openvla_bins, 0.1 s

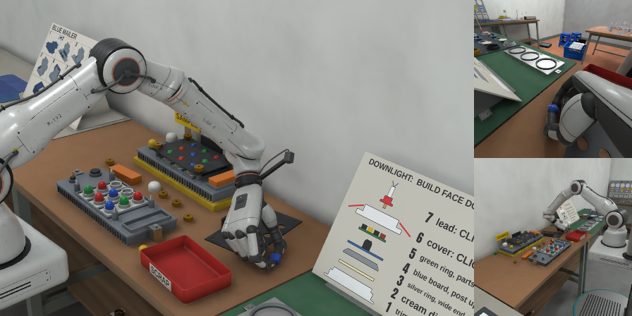R 91 247 1663, 46 88 13, -47 36 -80, 7, tips 24 45 154, 25 85 156, 9 62 97, -14 57 86, -30 57 78. Base. Camera 909, 1 -91 -41

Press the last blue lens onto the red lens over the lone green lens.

128 127 127 127 127 128 0 128 128 128 128 128 128 128 128 127 128 128 127 128 128 127 128 128 128
